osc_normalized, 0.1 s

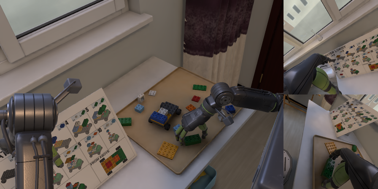R 340 -194 24, -1 1 -100, 73 68 0, 77, tips 15 1 124, 24 92 126, 6 93 125, -10 40 66, -21 39 60. L 532 248 366, 0 0 -100, -100 0 0, 96, tips 15 12 123, 21 -106 124, 4 -106 125, -13 -107 122, -28 -104 102. Base. Camera 116 385 835, 45 -59 -67, -84 -53 -9

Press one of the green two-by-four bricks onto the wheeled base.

[0.000, 0.000, 0.000, 0.000, 0.000, 0.000, -0.61, 0.000, 0.000, 0.000, 0.000, 0.000, 0.000, 0.000, 0.000, 0.000, 0.000, 0.000, 0.000, 0.000, 0.000, 0.000, 0.000, 0.000, 0.000, 0.000, 0.000, 0.000, -1.00, 0.000, 0.000, 0.000, 0.000, 0.000, 0.000, 0.000, 0.000, 0.000, 0.000, 0.000, 0.000, 0.000, 0.000, 0.000, 0.000, 0.000, 0.000]
